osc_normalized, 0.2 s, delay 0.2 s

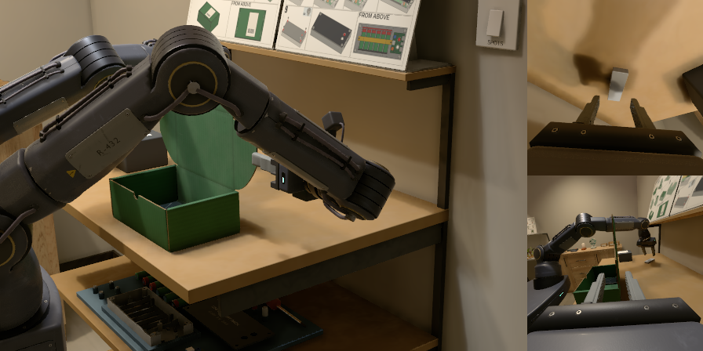R 519 -203 944, -4 100 0, 100 4 -4, 36. L 735 297 847, 30 30 -91, -72 70 0, 55. Base. Camera -160 -1176 1287, 54 79 -30, 82 -57 -3

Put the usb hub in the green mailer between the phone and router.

[0.000, 0.000, 0.000, 0.000, 0.000, 0.000, 0.34, 0.029, 0.029, -0.123, 0.000, 0.000, 0.000, -0.01, 0.000, 0.000, 0.000]
